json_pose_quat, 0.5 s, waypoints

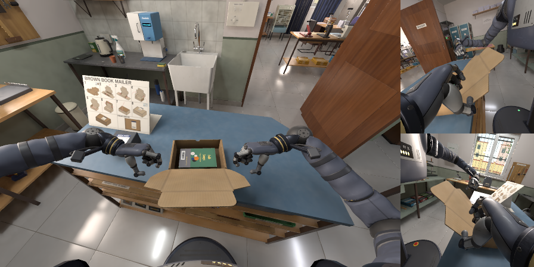R 369 -153 154, -42 47 -78, 21 88 42, 30, tips 16 16 107, 16 78 108, 6 44 74, -10 40 66, -22 39 60. L 363 170 156, -40 -48 -78, -23 88 -42, 29, tips 16 -16 107, 16 -78 107, 6 -44 75, -10 -40 67, -22 -39 60. Base. Head 0 46. Camera 133 0 588, 70 0 -72, 0 -100 0
{"right": {"position": [0.369, -0.153, 0.154], "rotation": [0.233, -0.051, -0.942, -0.235], "gripper": 0.030, "thumb": [0.016, 0.016, 0.107], "index": [0.016, 0.078, 0.108], "middle": [0.006, 0.044, 0.074], "ring": [-0.010, 0.040, 0.066], "little": [-0.022, 0.039, 0.060]}, "left": {"position": [0.363, 0.170, 0.156], "rotation": [0.229, 0.065, -0.941, 0.238], "gripper": 0.029, "thumb": [0.016, -0.016, 0.107], "index": [0.016, -0.078, 0.107], "middle": [0.006, -0.044, 0.075], "ring": [-0.010, -0.040, 0.067], "little": [-0.022, -0.039, 0.060]}, "base": [0.000, 0.000, 0.000], "head": [-0.001, 0.800]}

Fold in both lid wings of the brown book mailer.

{"right": {"position": [0.343, -0.132, 0.125], "rotation": [0.233, -0.054, -0.941, -0.238], "ring": [-0.010, 0.040, 0.065]}, "left": {"position": [0.338, 0.147, 0.126], "rotation": [0.230, 0.068, -0.941, 0.241], "middle": [0.006, -0.044, 0.074], "little": [-0.021, -0.039, 0.060]}}
